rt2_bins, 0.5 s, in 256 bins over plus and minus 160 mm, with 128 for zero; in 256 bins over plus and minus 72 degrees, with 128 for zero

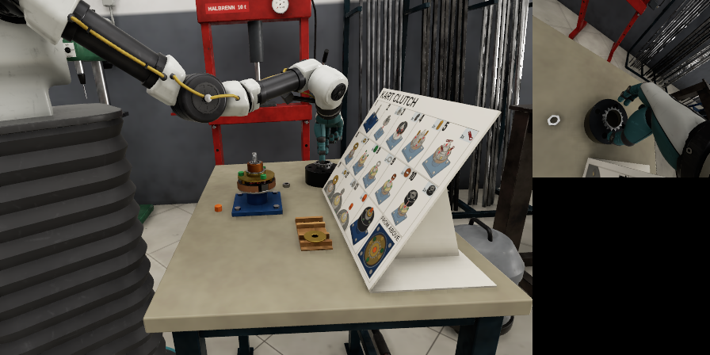R 641 -199 935, 0 0 -100, 73 68 0, 66, tips 15 6 125, 24 87 126, 6 87 125, -10 40 66, -22 39 59. Base. Camera -20 -848 1185, 55 77 -32, 81 -59 -5

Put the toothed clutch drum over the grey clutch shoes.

0 128 128 111 128 128 128 80 128 128 128 128 128 128 128 128 128 128 128 128 128 128 128 128 128 128
